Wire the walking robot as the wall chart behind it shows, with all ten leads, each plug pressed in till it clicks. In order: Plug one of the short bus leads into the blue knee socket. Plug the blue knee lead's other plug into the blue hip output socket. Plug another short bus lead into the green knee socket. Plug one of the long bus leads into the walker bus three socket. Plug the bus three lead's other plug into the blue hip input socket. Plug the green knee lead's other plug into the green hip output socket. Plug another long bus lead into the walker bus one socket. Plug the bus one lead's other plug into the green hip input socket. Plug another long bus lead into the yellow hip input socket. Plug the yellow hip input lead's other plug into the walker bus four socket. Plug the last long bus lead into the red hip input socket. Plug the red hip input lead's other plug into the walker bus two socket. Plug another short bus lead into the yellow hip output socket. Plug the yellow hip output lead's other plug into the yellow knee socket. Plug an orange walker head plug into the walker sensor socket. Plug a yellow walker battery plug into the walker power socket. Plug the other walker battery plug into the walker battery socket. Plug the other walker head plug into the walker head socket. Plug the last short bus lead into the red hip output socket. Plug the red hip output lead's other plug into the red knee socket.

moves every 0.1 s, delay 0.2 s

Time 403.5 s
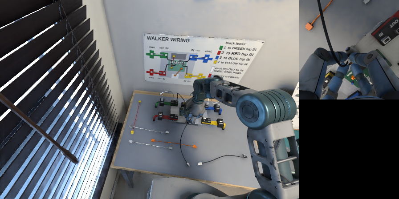C549 R561678367500600500515500599015t500482658i514500659m500515658r487500659e574577306

hold
hold
Rt500505500i496500499m500494500r503500499
hold
Rt500503499i496500498m500494499
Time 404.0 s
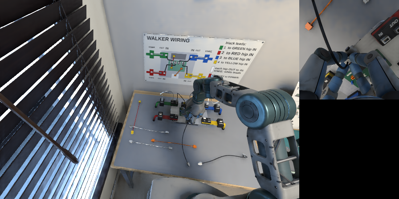C549 R561678367500600500515500599012t500483658i514500659m500513658r487500659e574577306

Rt500505497i489500494m500493496r510500495
Rt500513493i475500486m500481488r524500486
Rt500521488i465500476m500471479r535500476
Rt500523485i461500471m500469476r538500471
Rt500522486
